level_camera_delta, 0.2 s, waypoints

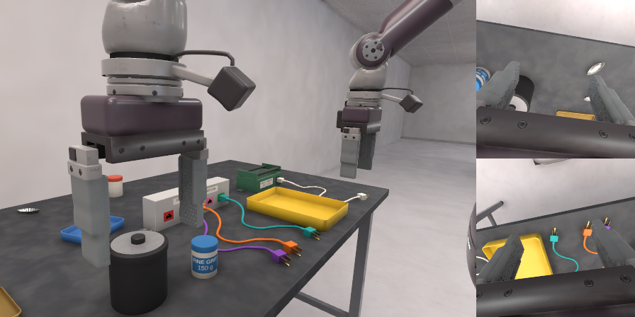R 248 127 598, 1 100 0, -63 0 -78, 94. L -80 123 267, 1 100 0, -63 0 -78, 94. Base. Camera 321, 1 19 98, 100 -3 0

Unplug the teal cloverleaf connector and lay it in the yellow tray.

R502499499500500501500 L502499500500500501500 B535520515
